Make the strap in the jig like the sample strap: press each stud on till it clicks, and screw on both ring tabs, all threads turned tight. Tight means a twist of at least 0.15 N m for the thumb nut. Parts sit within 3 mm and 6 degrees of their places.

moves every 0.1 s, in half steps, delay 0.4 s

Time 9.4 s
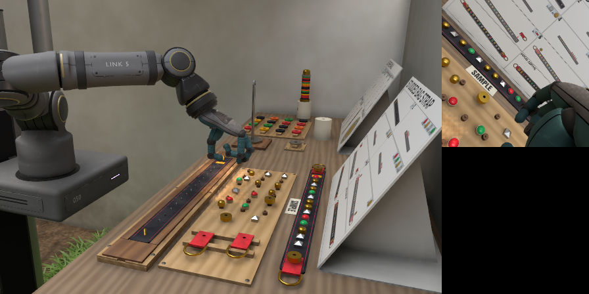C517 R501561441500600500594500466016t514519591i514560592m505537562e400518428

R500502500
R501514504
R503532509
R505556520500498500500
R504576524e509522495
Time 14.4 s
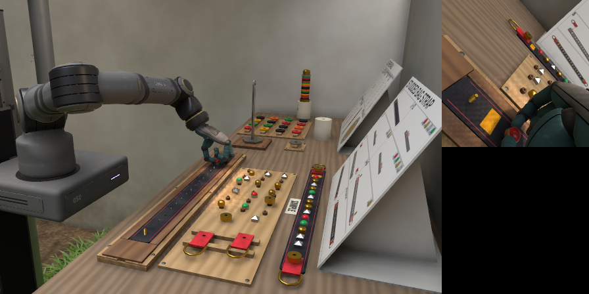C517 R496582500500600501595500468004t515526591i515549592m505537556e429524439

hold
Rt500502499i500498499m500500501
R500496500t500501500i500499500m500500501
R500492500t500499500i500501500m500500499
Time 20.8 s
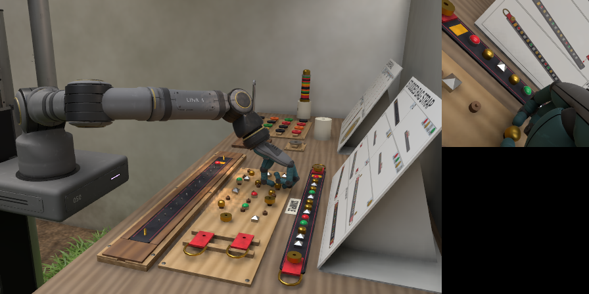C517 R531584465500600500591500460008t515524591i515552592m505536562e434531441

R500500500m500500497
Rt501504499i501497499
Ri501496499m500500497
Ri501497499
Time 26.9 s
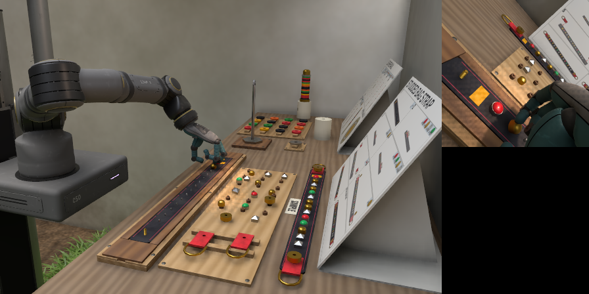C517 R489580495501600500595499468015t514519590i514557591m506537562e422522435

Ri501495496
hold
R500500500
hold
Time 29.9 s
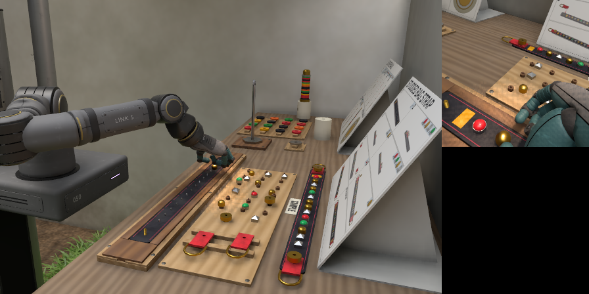C517 R493579491501583556597512480016t514519590i514559592m506537562e402544423

R500520513499500503500
R500520513
R501514510
hold
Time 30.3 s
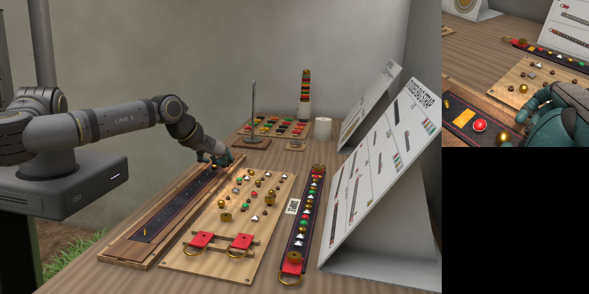C517 R493579491501583556597512480016t514519590i514559592m506537562e402544423

hold
R500502500
hold
hold
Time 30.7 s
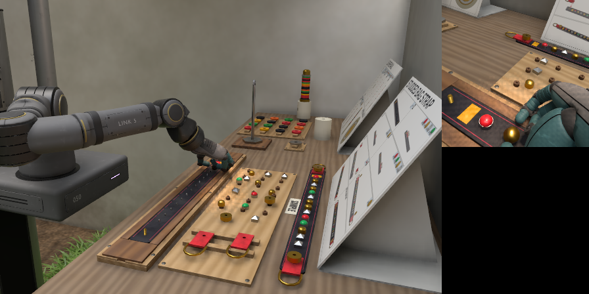C517 R494582493500583556597513480016t514519590i514559592m506537562e404544424

R500502500500500500500t500503500i501495500
hold
Rt500503500i500495500
Rt500503500i500495500
Rt500503500i500495500
Rt500503500i500495500
Rt500503500i500495500
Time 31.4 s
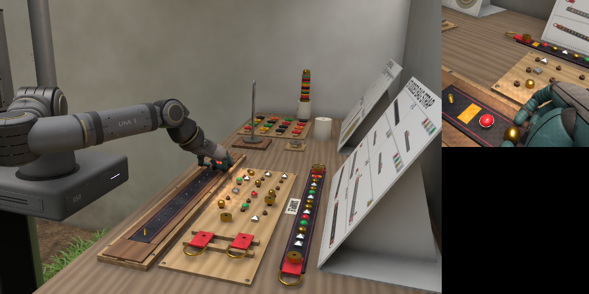C517 R494582493501583555597513480013t514521590i515556592m506537562e404544424

Rt500501500i500499500
Rt500501499i500498499
Rt500502498i500497498m500500497
Rt501503498i501496498
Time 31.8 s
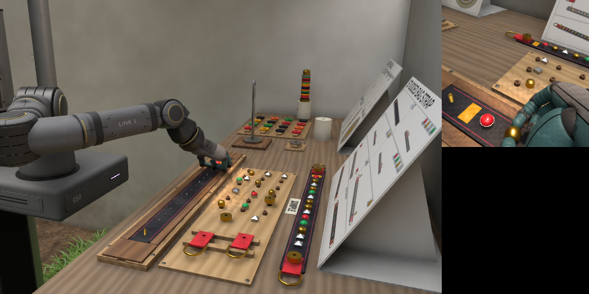C517 R494583493500583555597513480006t514524591i515550592m506537562e404544424

Rt501503499
Rm500500497
Rt500503499
R499494496m500500497
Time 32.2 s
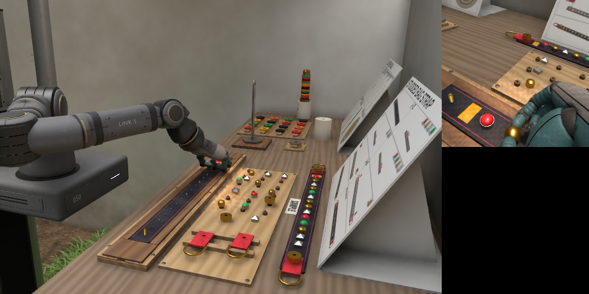C517 R494583493500583555597513480005t514525590i515549592m506537561e404544424

R499488492
R500482489489502500500
R501480491475504501500
R499484498456506503500e543432519
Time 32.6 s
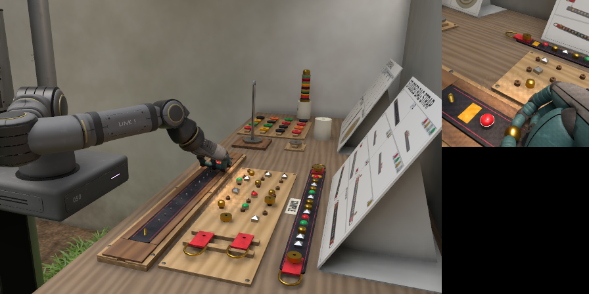C517 R494583493500583555597513480005t515526590i516549591m506537557e404544424

R499490504440508504500e565418532
R499496509433508503500
R500498511437508501500
R499500509447508500500
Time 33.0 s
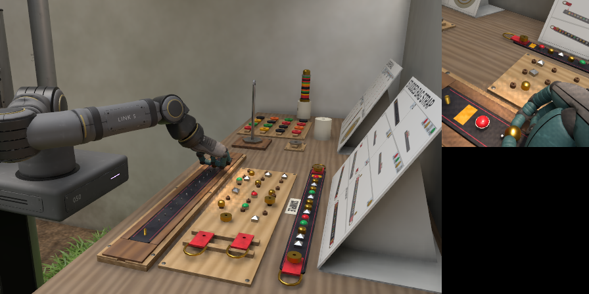C517 R493580492501586551597512479005t515526590i516549591m506537556e404541424

R500500506463506498500
R499502503477504500500
hold
hold
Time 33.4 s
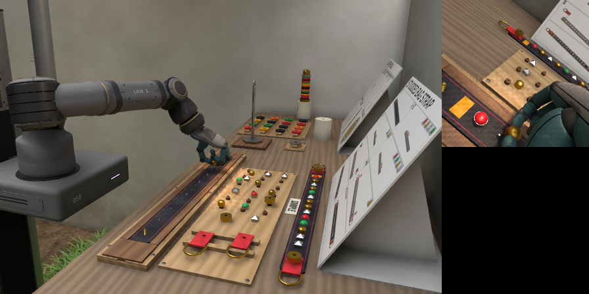C517 R493580492500598518596506471004t515526590i516549591m506537556e415527430

hold
hold
R504504505
R505508509
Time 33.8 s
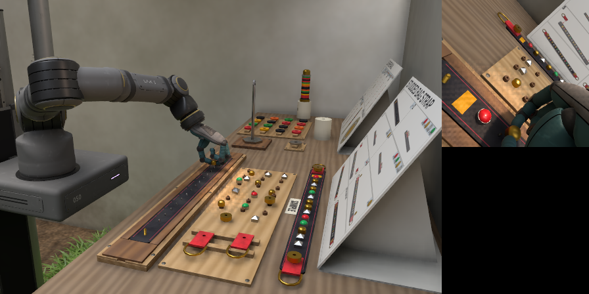C517 R493580492500600500595500468004t515526590i516549591m506537556e421521435

R503514509
R502516506
hold
hold
hold
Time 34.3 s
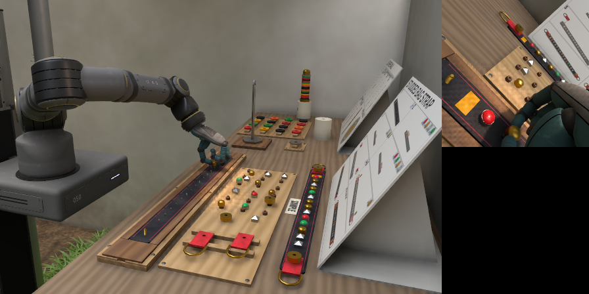C517 R494581493500600500595500468004t515526590i516549591m506537556e422521436

Rt500502500i500497499m500500499
R499498498t500501500i500499500m500500499
R499494498t500499500i500501500m500500501
R499490498t500499500i500501500m500500501
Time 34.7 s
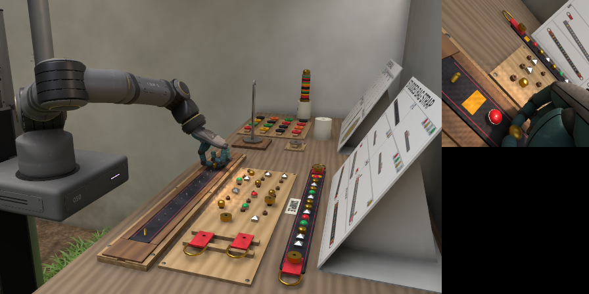C517 R494583494500600500595500468004t515526590i516549591m506537556e424522436

R500482500t500498500i500502500
R498478501t500497500i500502499
R480482505t499494500i499507499m500500501e492498494
R465490508i499508500m500500503
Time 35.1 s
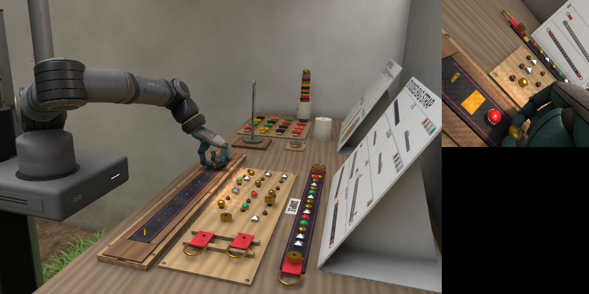C517 R494582493500600500595500468006t515525590i515550592m506537556e423521436

R467500508t499498500m500500505
R480504505
R496510501m500500503
R502514499
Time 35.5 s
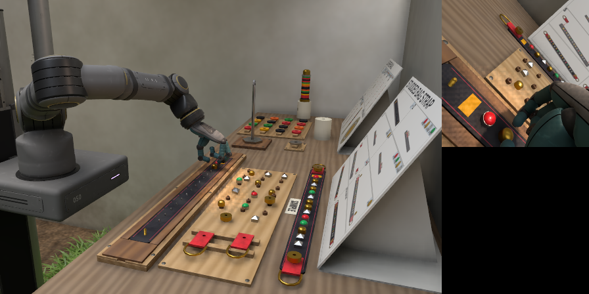C517 R492579494500600500595500468013t514520590i515555591m506537556e422520436

R502518499
R502522499
Ri499502502
hold
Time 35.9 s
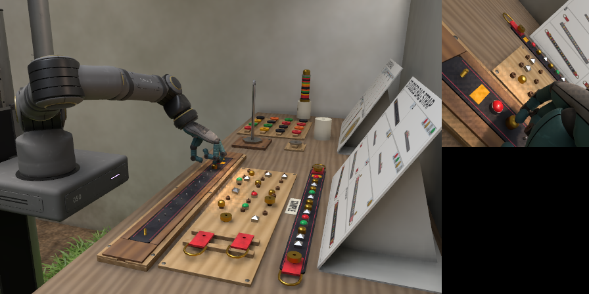C517 R489580495500600500595500468016t514519590i514559591m506537561e421520435

Ri499504504
Ri499504505
Ri498505506
R500512500
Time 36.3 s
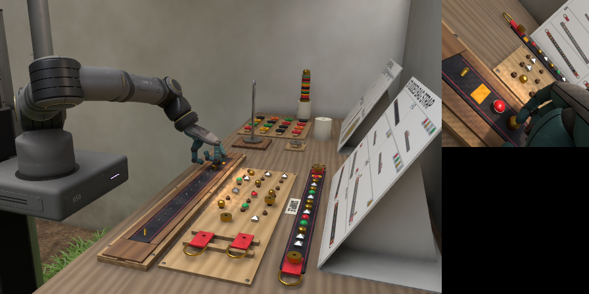C517 R489581495501600500595499468015t514520590i515557588m506537562e422521435

R501498497i498506506
R510482492i498507506
R538476476i498507506
R570476458e504508501
R595484445i500498498e513516502
R603494438i501496496e521522505
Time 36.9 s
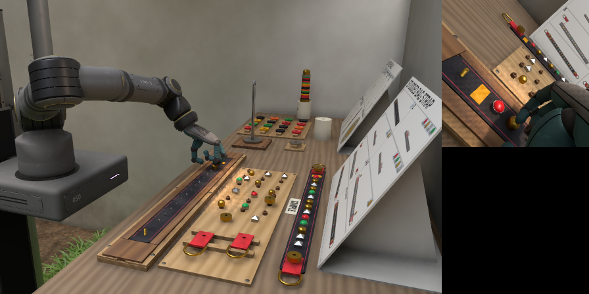C517 R489581495501600500595499468015t514520590i514557590m506537562e422520435

R597506440e524522508
R582516450e524524508
R554522466i500499499
R528526484
